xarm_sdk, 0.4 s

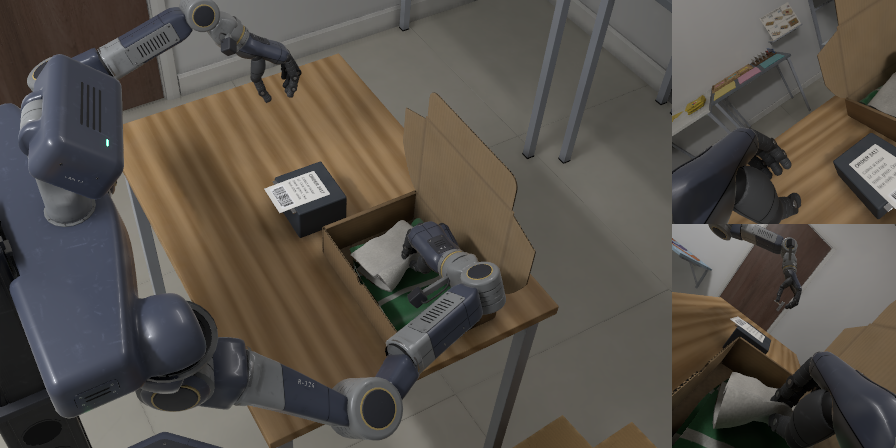R 598 -17 95, 1 50 -87, 3 87 50, 5, tips 15 28 124, 23 48 125, 4 48 127, -13 47 122, -28 49 109. L 528 397 212, 4 -22 -98, -98 18 -8, 31, tips 15 -24 125, 21 -70 125, 4 -70 125, -12 -70 121, -27 -72 109. Base. Camera -40 -885 1380, 32 58 -75, 88 -48 0
right.set_servo_cartesian([597.5, -17.0, 94.9, 150.0, -0.2, 178.1])
right.set_gripper_position(41)
right.move_thumb(15.3, 28.2, 124.1)
right.move_index(23.1, 47.6, 124.8)
right.move_middle(4.3, 48.3, 126.5)
right.move_ring(-12.5, 47.1, 122.1)
right.move_little(-27.8, 49.1, 109.2)
left.set_servo_cartesian([528.1, 397.3, 211.6, -175.2, -11.8, -101.2])
left.set_gripper_position(270)
left.move_thumb(15.2, -24.2, 124.5)
left.move_index(21.1, -69.7, 125.4)
left.move_middle(4.0, -69.7, 125.3)
left.move_ring(-12.3, -69.9, 121.2)
left.move_little(-27.4, -72.0, 109.5)
base.move(0.0, 0.0, 0.0)

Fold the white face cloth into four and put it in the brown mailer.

right.set_servo_cartesian([596.4, -55.7, 73.8, 149.6, -0.1, 178.2])
right.set_gripper_position(0)
right.move_thumb(18.3, 55.6, 114.3)
right.move_index(19.4, 34.2, 119.0)
right.move_middle(5.0, 40.3, 121.8)
right.move_ring(-12.6, 47.8, 121.9)
right.move_little(-27.8, 49.8, 109.2)
left.set_servo_cartesian([528.2, 397.2, 211.6, -175.2, -11.8, -101.2])
left.move_thumb(15.2, -23.8, 124.3)
left.move_index(21.2, -69.8, 125.1)
left.move_middle(4.1, -70.3, 125.3)
left.move_ring(-12.3, -70.0, 121.2)
left.move_little(-27.4, -72.1, 109.1)
base.move(0.0, 0.2, 0.0)
